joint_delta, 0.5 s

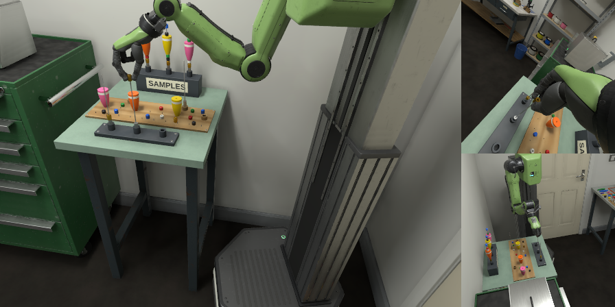R joints 10 4 118 -88 10, 513 -181 198, 5 3 -100, 99 -14 4, 7, tips 16 36 124, 24 58 126, 6 58 125, -10 41 61. Torso joints 852. Base. Camera 360 676 548, -14 -80 -59, -99 13 7

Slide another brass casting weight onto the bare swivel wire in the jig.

R465511470564658493t501504499i499497499m500499499r500500500 B500500500
